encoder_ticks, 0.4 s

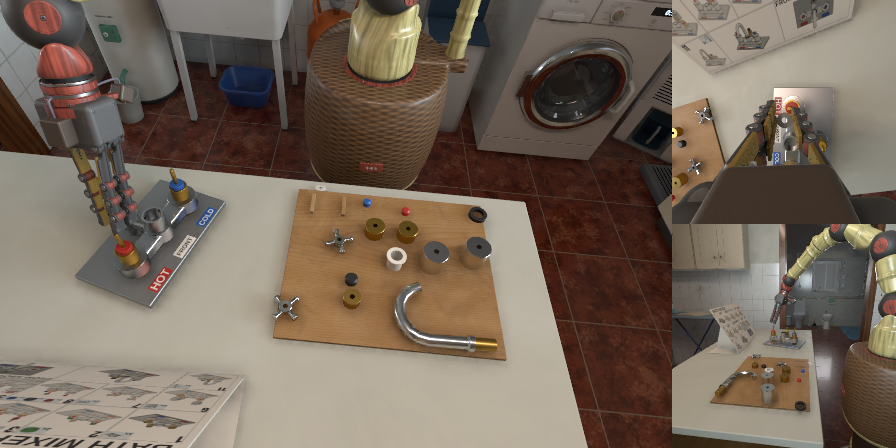R joints 45 18 32 75 24 45 -45, 574 -433 170, 34 6 -94, -25 -96 -15, 23. Torso joints 205. Camera 952 -96 686, -60 1 -80, -5 100 5
2561,2255,2414,2904,2319,2555,1536,23,205

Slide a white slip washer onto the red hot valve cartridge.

2564,2285,2410,2867,2337,2565,1461,22,205
